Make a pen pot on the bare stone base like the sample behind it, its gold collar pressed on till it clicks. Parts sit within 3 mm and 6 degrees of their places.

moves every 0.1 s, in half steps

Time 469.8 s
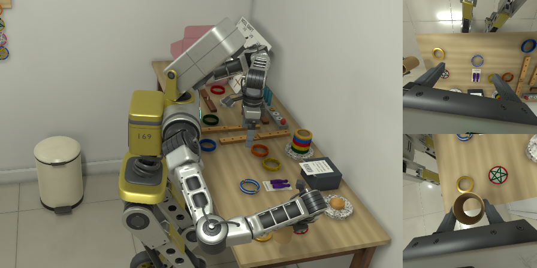C533 R587755521486587548596500527058e527724476 L558718588500600500498500600110e568676659

hold
hold
hold
R516500515500508500500 L500500500500454500481
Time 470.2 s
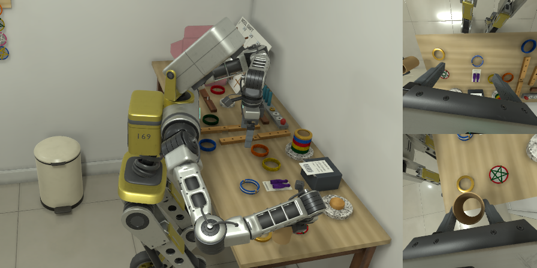C533 R587755521487587548597500526058e526723476 L557718588500600500495500600105e568676658

R534502533500518500500 L500500500500408500500
R552502549500528500500 L500500500500390500500
R563502559500534500500 L500500500500388500500
R571502563500536500500 L500500500500388500500e479462506
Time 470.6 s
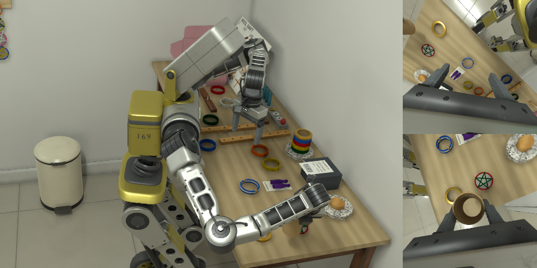C533 R598755532497587550600501505058e533728481 L557718588500600500425500566091e566670659

R570502565500538500500 L501502504500394500500
R570502565501538498500 L503508524496426501500
R570502565501538498500 L506518548493460502500
R569502567498538499500 L509528574489476503500
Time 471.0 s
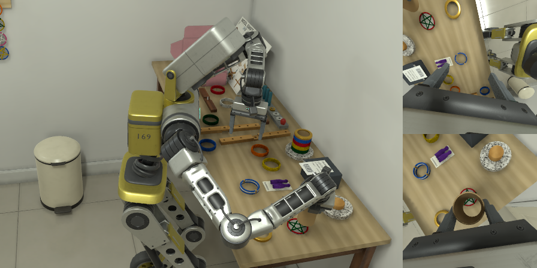C533 R613756546511587549597501478058e544732489 L558721595499600497403500524091e563666666

R570502565498538499500 L510536591486476504500
R570502565500538500500 L510540597486472504500e470536625
R570502565501538498500 L510540597487472502500
R568502565501538498500 L509538599485472500500
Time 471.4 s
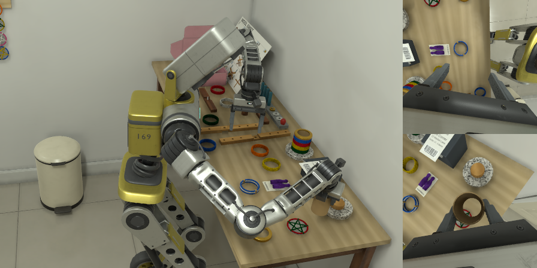C533 R628756560524587544588500452058e555733500 L560729615499599486400500504091e557674692

R568502565500536500500 L509538599485472500500
R570502565500536500500 L508540599485470500500
R571504563500538500500 L506540598486470498500
R567506562500538500500 L501540601486472498500
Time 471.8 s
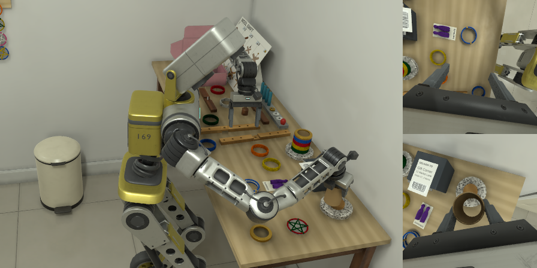C533 R641757572533587537574501433058e565731515 L561736633504597476401500485091e540688716

R563508559499534498500 L499538600486472498500
R551514547499522498500 L495540599487470496500
R534518531 L489540599489470496500
R517514513500502500500 L485540598489470495500
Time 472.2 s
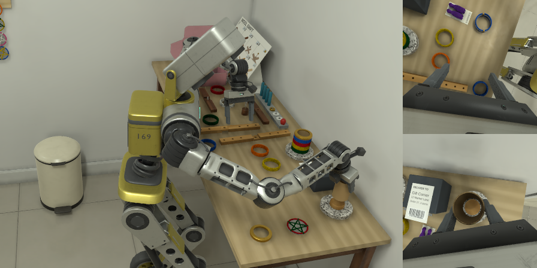C533 R652759582539587531562500421058e571729528 L560745655512594468407500464091e510701729

L481540597487470494500
L477540597487470494500e345548482
L475540597488470492500e356548464
L471540596488472490500
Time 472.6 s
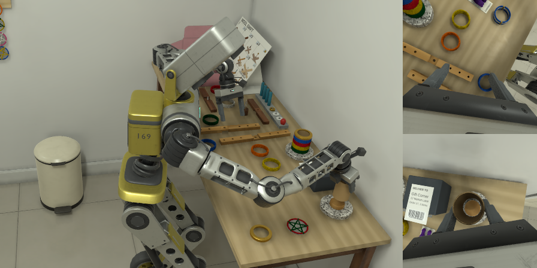C533 R652760583539587531562500421058e571728529 L556753675525589463416500445091e477711726

L465540594490472493500
R500500500 L463540593490470493500
L461540593490470491500e412524438
L459540592491470489500e428532436
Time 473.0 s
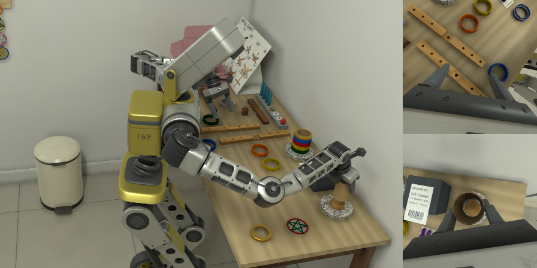C533 R653760583539587531562500421058e571728529 L548762695538584462430500429091e455716714

L459540592491470489500e442526443
L462542589491474489500e459494462
L464544583494478492500e474472482
L472540563497486495500e492466500
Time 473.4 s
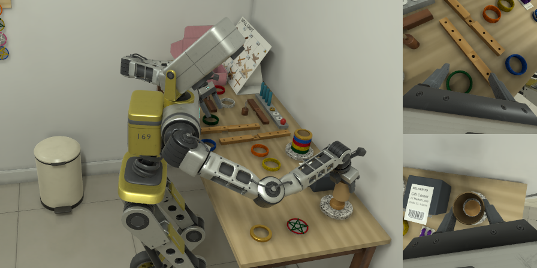C533 R652760583539587531562500421058e571728529 L540771714552578465445499417091e446717705

L483532541e503474509
L494520521e504488507
Le501496502
hold
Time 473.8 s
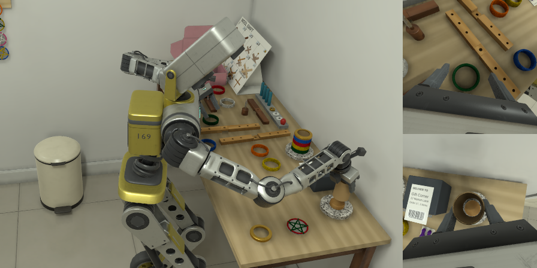C533 R652760583539587531562500421058e571728529 L537776719553578466447500415091e446714706

hold
R496512499 L498520506e506492508
R494522500 L497540510e512492514
R496528501 L498548508e511500512
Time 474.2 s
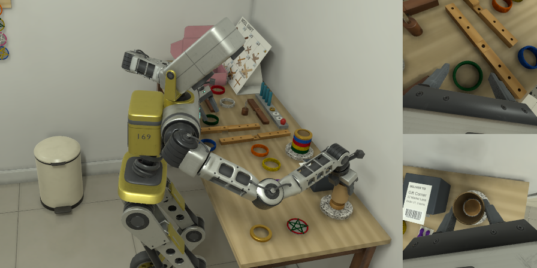C533 R652763583539587531562500421058e570730529 L537781721553578466447500415091e447713708

R498528499 L499540504
R500530500 L499524502
R500530500
R499528502 L500502500
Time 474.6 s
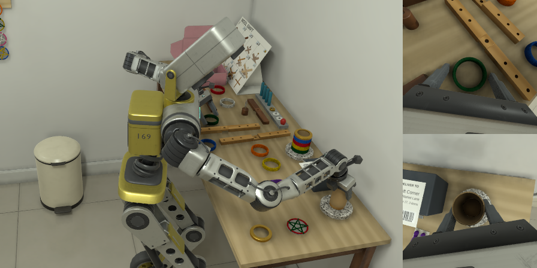C533 R652769583539587531562500421058e569732529 L537785721553578466447500415091e449714709

R498526499
R500514500
hold
hold
hold
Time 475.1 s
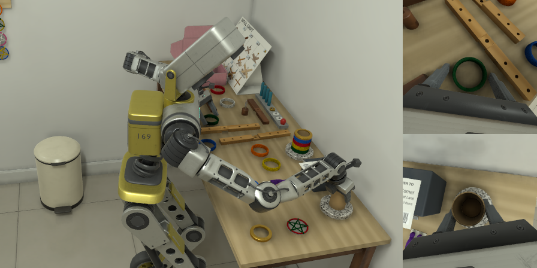C533 R652772583539587531562500421058e569734529 L537785721553578466447500415091e449714709

R500500500500500500532 L500500500500500500481
hold
hold
L500500500500500500496
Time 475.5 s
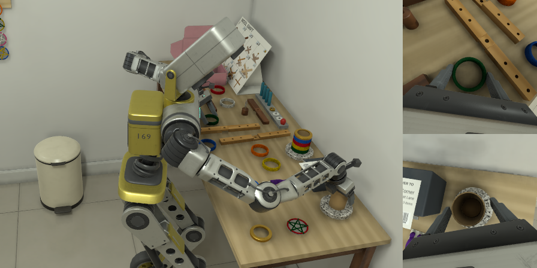C533 R652772583539587531562500421090e569734529 L537785721553578466447500415075e449714709

R500486500 L500484500
R500464500 L501458498500500500495
R499436496 L514446481500498500500
R494418492e509474492 L540448452
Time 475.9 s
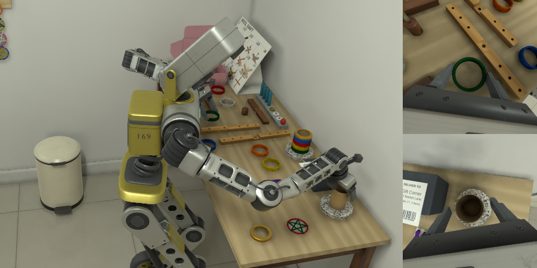C533 R652767583539587531562500421090e570731528 L537780720553578467447500415075e448711708

R483418474 L560460428500498500500
R468432448500502500500 L567472418500496500500e529480528
R455446428 L570482415
R449458422502502501500 L572484413
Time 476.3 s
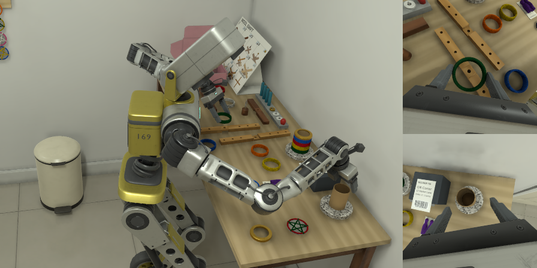C533 R647751575540587530561500421090e568728518 L550772705554578468449500414075e454706714

R447464421 L572486413500496500500
R445466419499502502500 L570486415e582498548
R445464419 L570486415498496499500e591512545
R445466419499502502500e476498461 L572486415498496499500e605516540
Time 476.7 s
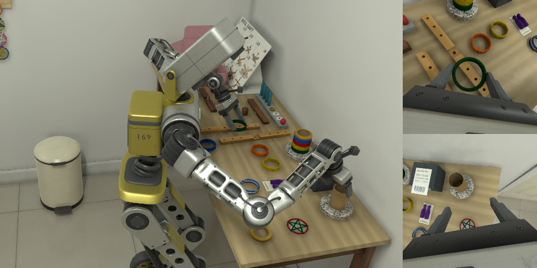C533 R634741556540587530560500420090e560728503 L567769685554578469450500413075e472704724

R445466419e450488437 L570486415500494500500
R446468417 L570486415
R446468417500502500500 L570486415500496500500
R449470422 L572486415498496499500
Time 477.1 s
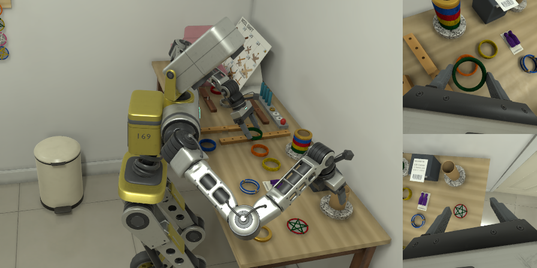C533 R623734538541587529559500419090e548725490 L582766666555578471453500412075e500706730

R455480434 L571486417498494499500
R467494450 L570486415
R482504471 L572486415500496500500e635492455
R493504488 L572486415500496500500e623488446
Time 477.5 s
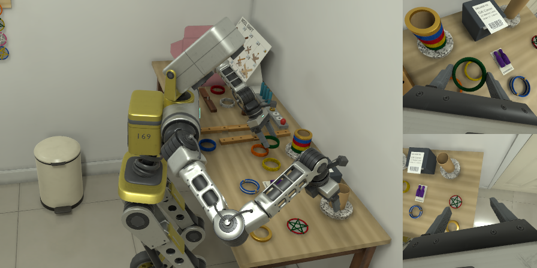C533 R616732528541587529558500419090e539722482 L595764651556578472455500411075e529705724

R499500498 L570484415e611492438
L569484412501498498500e600496432
L571486413501496498500e592496424
L571486413e584492417
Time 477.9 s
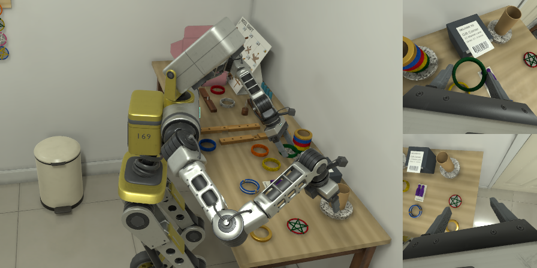C533 R615732527540587529558500419090e539722482 L612760630557578474458500409075e551703709

L570486415500498500500e571492417
L570486415498498499500e562492414
L570488415498496499500
L570484415
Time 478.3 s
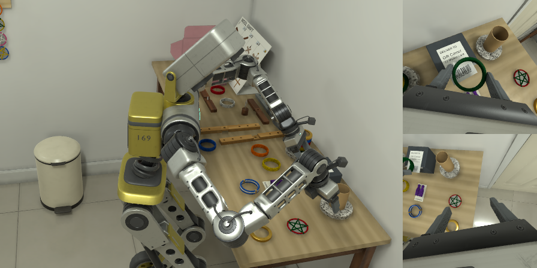C533 R615732527540587529558500419090e540724482 L627758612557578475460500408075e566702690

L570484415500498500500
L570486415500496500500
L569488417
L569490419501498498500
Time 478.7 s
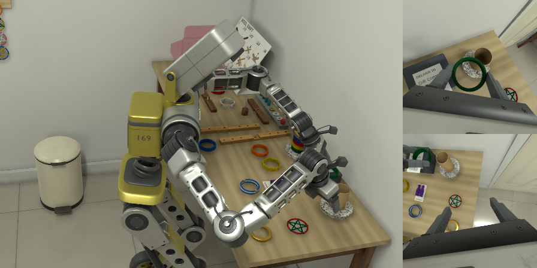C533 R615732527540587529558500419090e540723482 L642755593557578476462500407075e573703668

L559498430
L543508448
L528510471
L514506490
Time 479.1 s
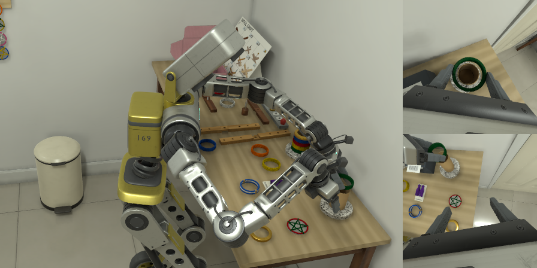C533 R615732527540587529558500419090e540723482 L651755582558578477463500407075e574706650

hold
hold
hold
hold
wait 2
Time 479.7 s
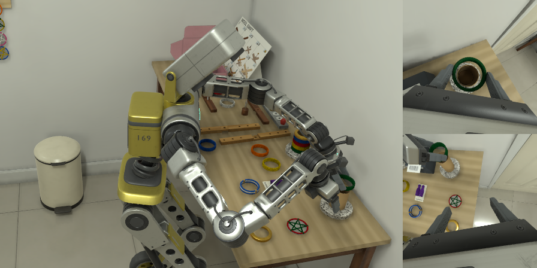C533 R615732527540587529558500419090e540723482 L652756581558578476462500407075e574706650

L500514500
L499528502
L499534502
L500536500
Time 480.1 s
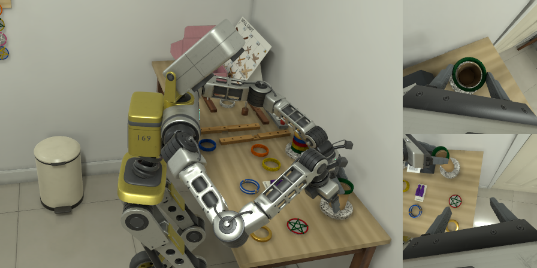C533 R615732527540587529558500419090e540723482 L652761582558578476462500407075e574708650

L500546500
L500558500
L500566500
L500568500
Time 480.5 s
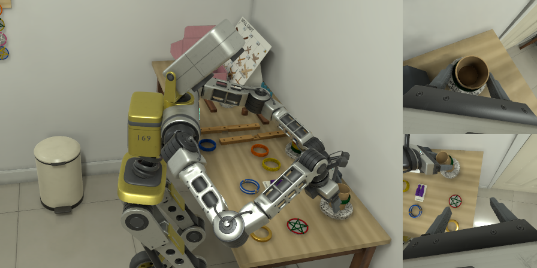C533 R615732527540587529558500419090e540723482 L652774582558578477462500407075e573715648

L500556500
L498538499
L500518500
L500506500
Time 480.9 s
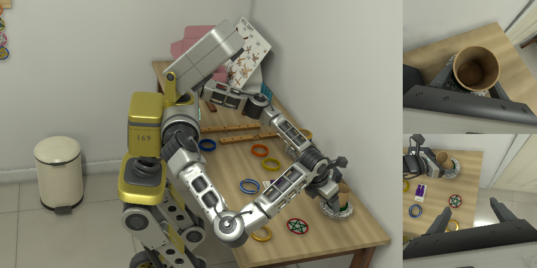C533 R615732527540587529558500419090e540723482 L652780581558578476462500407075e572720646

hold
hold
L500502500500500500515
hold
hold
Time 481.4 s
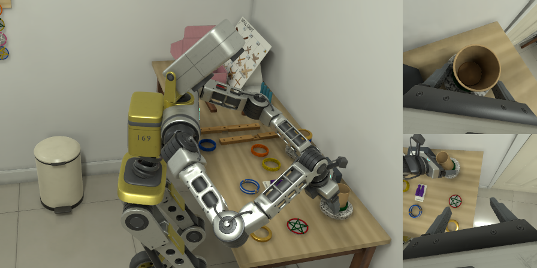C533 R615732527540587529558500419090e540723482 L652781582558578476462500407090e572720646

L500498500
R498504512500498500500 L500484500
R496512534502492499500 L500458500
R491522562502486499500 L500430500
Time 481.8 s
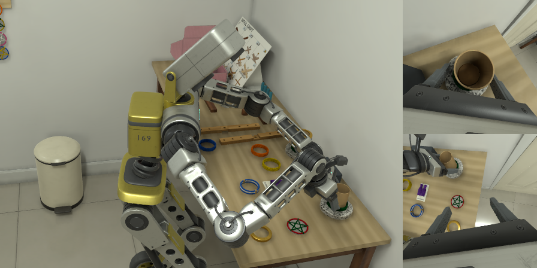C533 R615734532540586531561501421090e540724483 L652775581558578476462500407090e573718647

R487530584502480499500 L501406502
R485534598503478497500 L495398511500496500500
R484536600503476497500 L486406531500492500500
R484536602503476497500 L472432556500488500500
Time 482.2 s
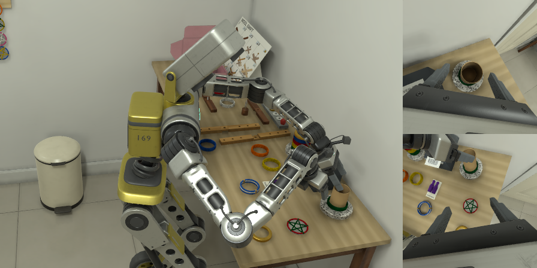C533 R612740550536585538572501431090e545730488 L650757584559578478465500406090e574707654

R486534602503476497500 L460468582500482500500
R486536602503476497500 L453494599500480500500e486472600
R486536600503476497500 L451506604499480502500e481480597
R484536602505476497500 L451508606499480502500
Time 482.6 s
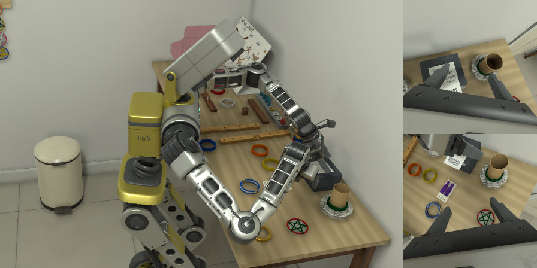C533 R608748574530583547584500446090e551736497 L640753606562578487479500402090e572700673

R484534602504476499500 L449512606501480502500
R484536600504476499500 L449512604502480501500
R486534600505476497500 L449510604500480500500
R486536600505476497500 L449510606499480502500
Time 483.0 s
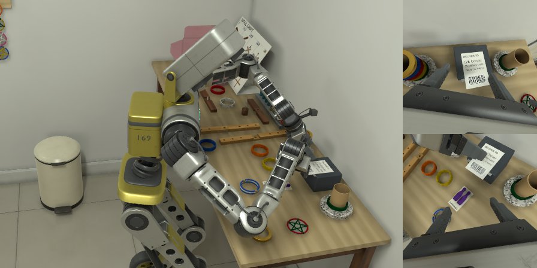C533 R605756596522581554593501462090e557741509 L629754628563577496494500400090e564700692

R486536600502476499500 L449510606499480502500e448498576
R484536600504478499500 L449512604502478501500e445498569
R484534600505478497500 L449510604502478501500e440502567
R484534600504476499500 L449510604500480500500e432506565
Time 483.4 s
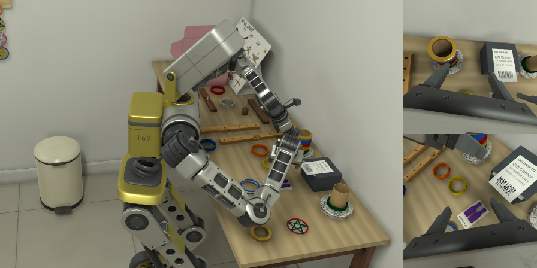C533 R602763617513580559598500479090e562745524 L618756650563577506509500400090e552701708

R486534600504476499500 L451510606499480502500
R485536598504478499500 L451510604499480502500
R487536592504480499500 L449506604502480501500
R489536576504486499500 L448508603502480501500
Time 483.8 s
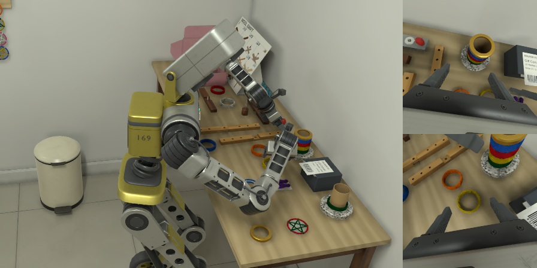C533 R599771638503578563600501495090e564747540 L607758673561578515523500403090e535703721

R492534554502494499500 L449508604500480500500
R496526528 L450508602500480500500
R497512510 L450508602500480500500
R499502502500500500500 L451508604502480501500
